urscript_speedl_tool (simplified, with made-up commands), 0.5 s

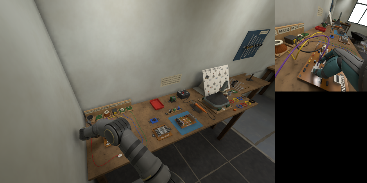R -238 735 498, -18 86 47, 96 4 29, 9, tips 14 24 104, 15 53 106, 5 38 53. Base. Camera 1544, 0 59 81, 100 0 0

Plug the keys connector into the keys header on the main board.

speedl(in_tool([-0.001, -0.001, 0.005, -0.04, -0.40, 0.00]), a=5)
rq_move(255)
set_thumb([0.000, 0.000, 0.000])
set_index([0.000, 0.000, 0.000])
set_middle([0.000, 0.000, 0.000])
set_base([0.000, 0.000, 0.000])
